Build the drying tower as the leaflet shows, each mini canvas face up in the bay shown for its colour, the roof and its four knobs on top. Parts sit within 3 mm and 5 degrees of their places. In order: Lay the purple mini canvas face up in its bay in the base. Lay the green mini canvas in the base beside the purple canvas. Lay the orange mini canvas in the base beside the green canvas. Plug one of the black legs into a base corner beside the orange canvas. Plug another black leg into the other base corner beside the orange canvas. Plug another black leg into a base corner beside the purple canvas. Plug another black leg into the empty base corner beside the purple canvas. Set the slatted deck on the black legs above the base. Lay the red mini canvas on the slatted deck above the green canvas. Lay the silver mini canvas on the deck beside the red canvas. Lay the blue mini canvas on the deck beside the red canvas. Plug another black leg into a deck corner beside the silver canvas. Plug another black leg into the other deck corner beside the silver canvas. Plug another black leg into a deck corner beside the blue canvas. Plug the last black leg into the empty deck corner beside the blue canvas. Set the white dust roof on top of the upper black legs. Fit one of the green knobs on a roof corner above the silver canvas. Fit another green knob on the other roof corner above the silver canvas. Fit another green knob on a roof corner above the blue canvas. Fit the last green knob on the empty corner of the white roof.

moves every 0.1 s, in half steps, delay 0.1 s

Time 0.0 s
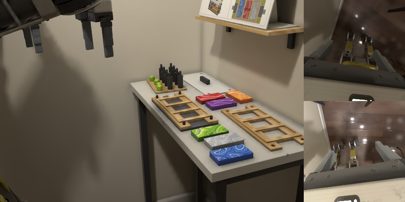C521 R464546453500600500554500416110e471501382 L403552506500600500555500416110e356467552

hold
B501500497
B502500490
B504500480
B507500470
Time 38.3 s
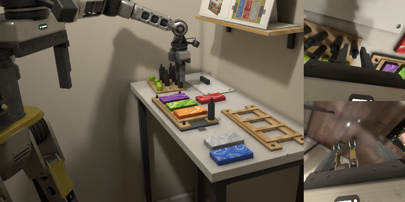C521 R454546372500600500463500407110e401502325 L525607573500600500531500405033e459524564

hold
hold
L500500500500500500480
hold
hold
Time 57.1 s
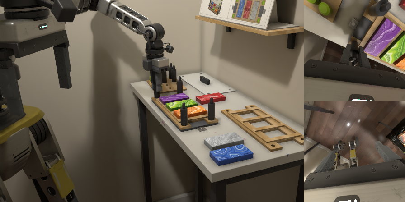C521 R454546372500600500463500407110e401502325 L500605540500600501555500417020e442518571

hold
hold
L500500500500500500510
L500498500
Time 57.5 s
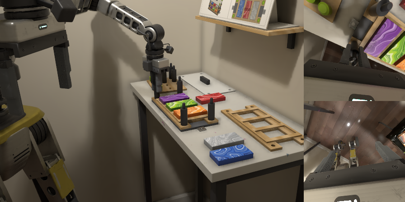C521 R454546371500600500463500407110e401502325 L500605540500600500555500417023e443518570

L500496500
L500492500e495506504
L500480500
L500464500
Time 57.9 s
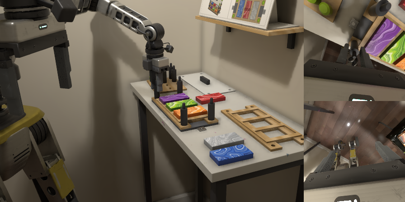C521 R454546371500600500463500407110e401502325 L500604540500600501555500417030e442519571

L501440497
L508426493501502497500
L531444478503504495500
L555472460504506492500
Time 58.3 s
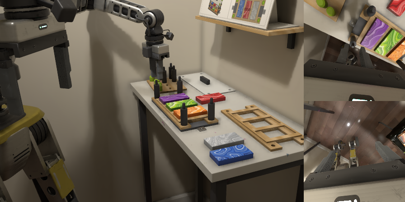C521 R454546372500600500463500407110e401502325 L501590539502600501555500416030e438518571

L573498446505506490500
L580514440505508488523
L583520438507508487500
L585518438506508486540
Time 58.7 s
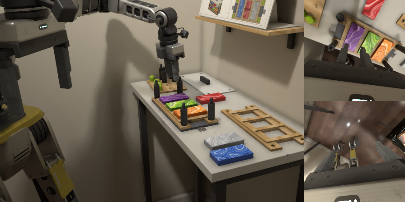C521 R454546372500600500463500407110e401502325 L518590527510599505550499413048e453521567

L583518438506510486523
L582520439506510486527e576514447
L583520438507510483500e572508442
L585516438507510483500e563514441
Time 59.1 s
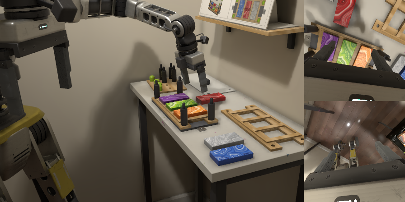C521 R454546372500600500463500407110e401502325 L536595512520598508543499410099e471525556

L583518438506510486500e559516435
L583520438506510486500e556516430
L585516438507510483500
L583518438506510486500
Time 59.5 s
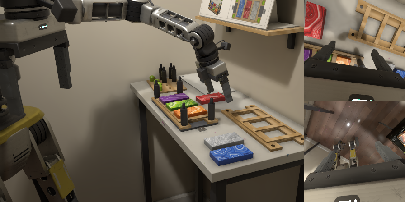C521 R454546372500600500463500407110e401502325 L555599498532594511536499407099e485528541

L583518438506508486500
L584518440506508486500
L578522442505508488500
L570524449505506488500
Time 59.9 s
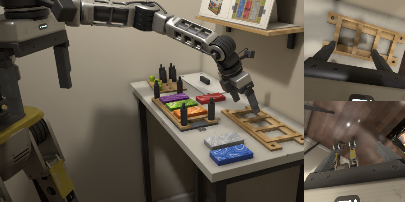C521 R454546371500600500463500407110e401502325 L573603484542590513530500405099e494533522

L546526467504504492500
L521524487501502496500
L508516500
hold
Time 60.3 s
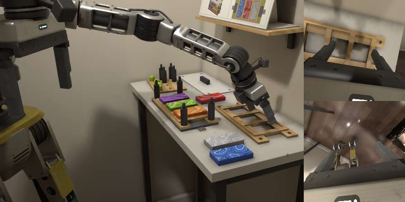C521 R454546371500600500463500407110e401502325 L581609478546588513528500404099e496538505

hold
hold
L493496517499502504500
L482490535499502509500
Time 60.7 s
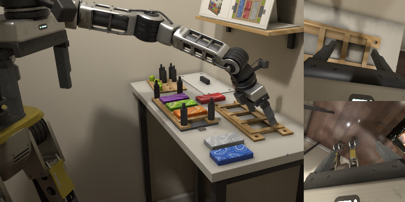C521 R454546371500600500463500407110e401502325 L581609478546588513528500404099e496538504

L471488555497500516500
L467492563494500521500
L476506545495500516500
L488516523
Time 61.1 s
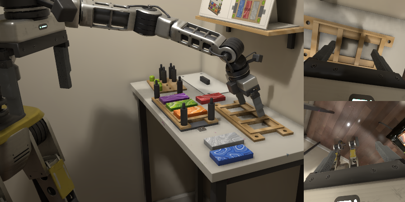C521 R454546372500600500463500407110e401502325 L576607490535593510527500404099e495536516

L494514508
L499504503
hold
hold
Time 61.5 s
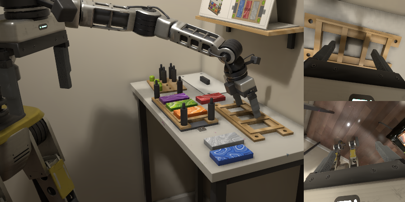C521 R454546371500600500463500407110e401502325 L574609492533594510527500404099e494537518

L501506497
L502516499499500503500
L500524500
L498526501
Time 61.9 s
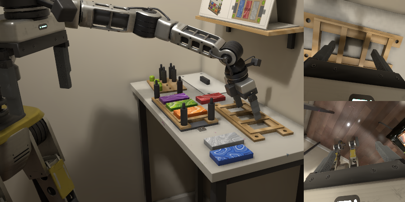C521 R454546371500600500463500407110e401502325 L575611492532594509527500404099e495537516

L498520501
L500510500
L500506500
hold
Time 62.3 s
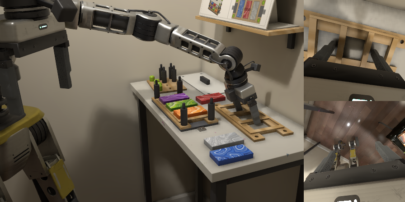C521 R454546372500600500463500407110e401502325 L575615492532594509527500404099e494540515

L500500500
L500500500500500500477
hold
L500500500
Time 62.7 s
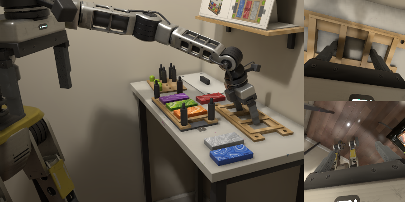C521 R454546372500600500463500407110e401502325 L575615492532594509527500404085e494540515

hold
L500496500
L500480500
L497456503
L483430507
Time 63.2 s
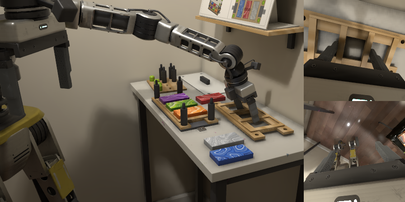C521 R454546371500600500463500407110e401502325 L574614492532594509527500404085e494539515

L466412513
L450412520500498500500
L437420526
L426430531501498502500
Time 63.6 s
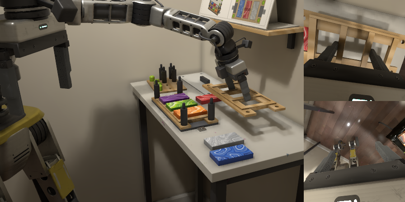C521 R454546371500600500463500407110e401502325 L566594495533594510528500404085e491530530

L418438534501496502500
L413454536
L407472537
L405494538498498501500
